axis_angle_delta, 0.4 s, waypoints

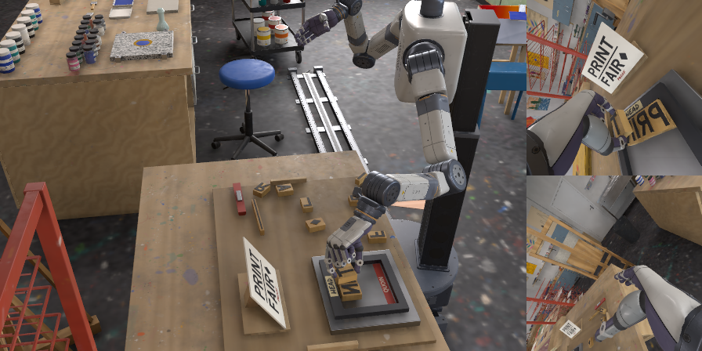R 436 -72 360, 10 98 -14, 93 -15 -35, 96, tips 15 -12 123, 21 106 124, 4 106 125, -13 107 122, -28 104 102. L 265 821 101, -16 39 -90, -90 -43 -2, 29, tips 15 -17 124, 15 -77 125, 6 -45 63, -10 -41 57, -21 -41 52. Base. Camera 292 1808 1092, 14 -80 -58, -99 -16 -2

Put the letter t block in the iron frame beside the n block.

left position: -2.4 4.7 -1.6; rotation: -0.01 -0.01 -1.00 10.0; gripper: 1.4; thumb: 0.0 -1.2 -0.2; index: 0.1 1.2 -0.2; middle: 0.0 0.0 -0.1; ring: -0.1 -0.1 -0.1; little: 0.0 0.0 0.0
base: 0.0 0.0 0.0
